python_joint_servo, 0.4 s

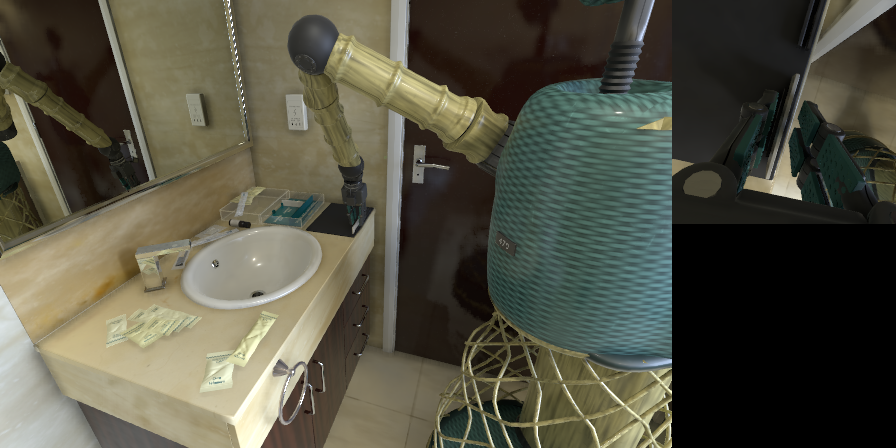R joints 122 6 -53 129 -94 25 -1, 350 -641 45, -13 -22 -97, -85 52 0, 24. Torso joints 635. Base. Camera 633 553 634, -15 -88 -45, -98 18 -4
arm.servo_j([2.126, 0.111, -0.925, 2.257, -1.644, 0.445, -0.023])
arm.gripper.move(0.024)
torso.move(0.635)
base.move(0.000, 0.000, 0.000)

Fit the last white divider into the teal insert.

arm.servo_j([2.124, 0.126, -0.909, 2.251, -1.633, 0.432, -0.029])
